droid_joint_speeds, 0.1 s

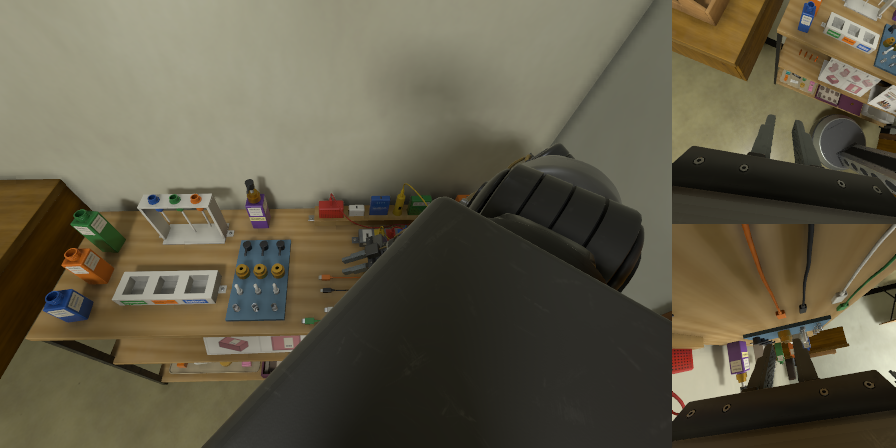R joints -3 66 -63 93 18 18 -136, 350 -379 73, 63 59 -50, -68 73 0, 25. L joints 76 89 -77 105 -61 11 71, 454 534 358, 40 -30 -87, -60 -80 0, 25. Torso joints 906. Base. Head -48 53. Camera 100 -55 813, 40 -45 -80, -74 -67 0

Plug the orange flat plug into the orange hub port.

[0.05, -0.14, -0.01, -0.17, -0.04, 0.05, -0.03, 0.77, 0.00, 0.00, 0.00, 0.00, 0.00, 0.00, 0.00, 0.78, 0.000, 0.000, 0.000, 0.00, 0.00, 0.00]
